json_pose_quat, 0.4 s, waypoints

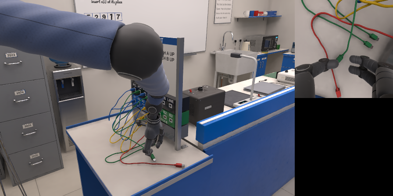R 747 -306 853, 11 19 -97, 89 42 18, 26, tips 0 -25 159, 15 23 160, -15 24 160. Base. Camera 182 -1051 1464, 55 76 -34, 80 -59 -2
{"arm": {"position": [0.747, -0.306, 0.853], "rotation": [0.005, -0.528, -0.842, -0.113], "gripper": 0.026, "thumb": [0.000, -0.025, 0.159], "index": [0.015, 0.023, 0.160], "middle": [-0.015, 0.024, 0.160]}, "base": [0.000, 0.000, 0.000]}

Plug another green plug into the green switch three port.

{"arm": {"position": [0.742, -0.309, 0.846], "rotation": [0.033, -0.714, -0.696, -0.064], "gripper": 0.025, "thumb": [0.000, -0.024, 0.159], "middle": [-0.015, 0.023, 0.160]}}
